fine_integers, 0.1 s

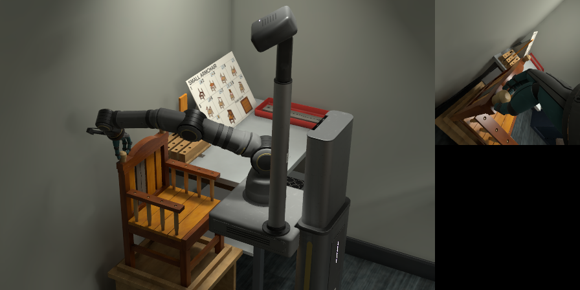R 609 67 525, 1 0 -100, 9 -100 0, 30, tips 14 17 105, 18 60 106, 4 60 104. Base. Camera -818 1865 1782, 44 -77 -47, -87 -50 0
60896,6703,52475,-31368,-1404,-96,2997,1365,1744,10488,1844,6038,10554,396,5964,10448,0,0,0

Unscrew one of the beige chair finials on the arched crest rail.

60777,6824,52315,-31447,-447,30,3048,1264,1737,10489,1744,6038,10554,396,6064,10548,14,8,0
